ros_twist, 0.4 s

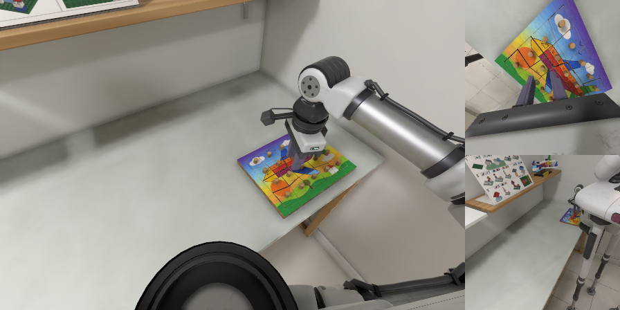R 536 -228 92, 0 0 -100, 100 -5 0, 31. Base. Camera 245 -14 507, 62 -11 -77, -18 -98 0

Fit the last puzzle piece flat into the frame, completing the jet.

twist: {linear: {x: 0.019, y: 0.073, z: 0.113}, angular: {x: 0.00, y: 0.00, z: 0.00}}
gripper: {position: 0.094}
cmd_vel: {linear: {x: 0.000, y: 0.000}, angular: {z: 0.000}}
